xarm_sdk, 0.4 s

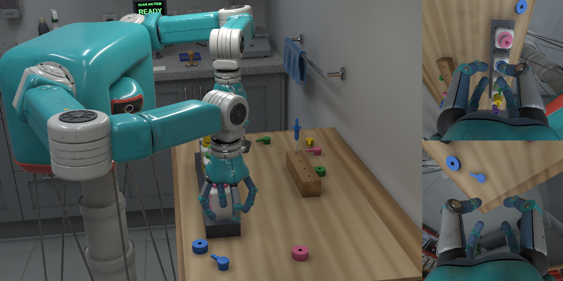R 421 -299 185, 0 0 -100, 49 -87 0, 53, tips 0 -33 123, 33 0 123, 0 33 123, -33 0 123. L 379 -46 252, 0 -1 -100, -42 -91 1, 26, tips 0 19 123, 20 0 123, 0 -20 123, -20 0 123. Base. Camera 609 -1228 730, -21 90 -38, 98 21 -5
right.set_servo_cartesian([420.6, -299.1, 185.0, 180.0, -0.2, 29.6])
right.set_gripper_position(358)
right.move_thumb(0.0, -33.1, 122.7)
right.move_index(33.1, 0.0, 122.9)
right.move_middle(0.0, 33.3, 123.0)
right.move_ring(-33.4, 0.0, 123.0)
left.set_servo_cartesian([378.9, -46.2, 252.3, 179.5, -0.2, -25.0])
left.set_gripper_position(173)
left.move_thumb(0.0, 19.5, 123.0)
left.move_index(19.6, 0.0, 123.2)
left.move_middle(0.0, -19.6, 123.3)
left.move_ring(-19.6, 0.0, 123.3)
base.move(0.0, 0.0, 0.0)

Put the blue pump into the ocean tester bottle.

right.set_servo_cartesian([483.8, -250.6, 129.7, 179.7, -0.4, 40.3])
right.set_gripper_position(362)
right.move_thumb(0.0, -32.7, 122.7)
right.move_index(33.4, 0.0, 123.0)
right.move_middle(0.0, 33.0, 123.0)
right.move_ring(-33.2, 0.0, 123.0)
left.set_servo_cartesian([419.6, 46.4, 270.1, 179.6, 0.0, -25.0])
left.set_gripper_position(175)
left.move_thumb(0.0, 19.6, 123.0)
left.move_index(19.8, 0.0, 123.1)
left.move_middle(0.0, -19.4, 123.2)
left.move_ring(-19.4, 0.0, 123.2)
